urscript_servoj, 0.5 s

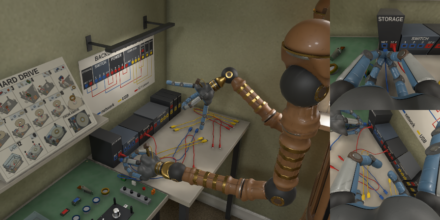R joints 28 -1 -23 125 34 -80 73, 664 -137 221, 65 50 -58, 44 -86 -25, 29, tips 0 -24 163, 145 0 159, 0 24 163, -146 0 157. L joints 60 -9 -56 91 25 -9 102, 772 204 57, 98 -1 -21, 14 -70 70, 1, tips 0 10 177, 11 0 178, 0 -11 178, -12 0 179. Torso joints 457. Base. Camera -10 1139 1011, 45 -74 -49, -85 -52 0
servoj([0.4943, -0.0135, -0.4015, 2.1844, 0.5942, -1.4042, 1.2706]) # right
rq_move(217) # right
set_thumb([0.000, -0.024, 0.163]) # right
set_index([0.145, 0.000, 0.159]) # right
set_middle([0.000, 0.024, 0.163]) # right
set_ring([-0.146, 0.000, 0.157]) # right
servoj([1.0499, -0.1598, -0.9718, 1.5854, 0.4331, -0.1581, 1.7868]) # left
rq_move(253) # left
set_thumb([0.000, 0.010, 0.177]) # left
set_index([0.011, 0.000, 0.178]) # left
set_middle([0.000, -0.011, 0.178]) # left
set_ring([-0.012, 0.000, 0.179]) # left
set_torso([0.457])
set_base([0.000, 0.000, 0.0000])

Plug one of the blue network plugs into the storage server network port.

servoj([0.4542, 0.0076, -0.4255, 2.2324, 0.3868, -1.4678, 1.9304]) # right
rq_move(218) # right
set_index([0.147, 0.000, 0.156]) # right
set_ring([-0.146, 0.000, 0.158]) # right
servoj([1.0877, -0.1535, -1.0130, 1.5631, 0.4121, -0.1401, 1.8062]) # left
rq_move(255) # left
set_thumb([0.000, -0.005, 0.168]) # left
set_index([-0.013, 0.000, 0.162]) # left
set_middle([0.000, 0.014, 0.161]) # left
set_ring([0.014, 0.000, 0.161]) # left
set_base([0.000, 0.000, -0.0004])
